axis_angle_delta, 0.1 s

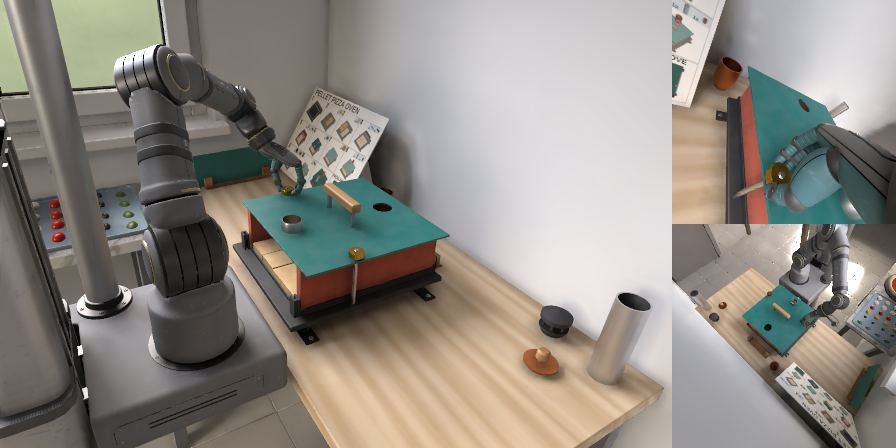R 359 305 158, 1 0 -100, 69 -72 0, 21, tips 11 23 104, 18 55 105, 4 57 105. Base. Camera -42 -590 601, 45 75 -48, 87 -50 4

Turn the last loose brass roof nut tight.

position: -0.2 -0.2 -0.1; rotation: -0.07 0.21 -0.97 1.3; gripper: 0.6; thumb: 0.8 2.6 -1.0; index: -0.1 -1.6 -0.6; middle: 0.0 -1.2 -0.5
base: 0.0 0.0 0.0
